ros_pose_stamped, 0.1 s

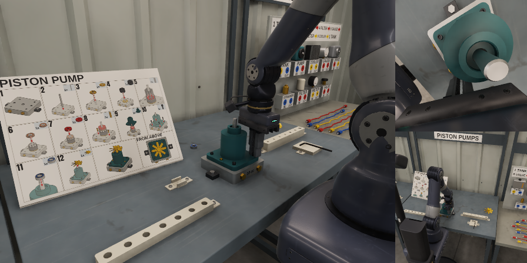R 363 -38 55, 0 0 -100, 98 -18 0, 9. Base. Camera -19 519 352, 70 -62 -34, -66 -75 1
pose: {position: {x: 0.3626, y: -0.0384, z: 0.0545}, orientation: {x: -0.767, y: -0.642, z: 0.000, w: 0.002}}
gripper: {position: 0.0086}
base: {forward: 0.0000, left: 0.0000, turn_left: 0.000}

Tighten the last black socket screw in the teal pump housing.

pose: {position: {x: 0.3617, y: -0.0379, z: 0.0553}, orientation: {x: -0.888, y: -0.461, z: 0.000, w: 0.002}}
gripper: {position: 0.0000}
base: {forward: 0.0001, left: 0.0000, turn_left: 0.000}
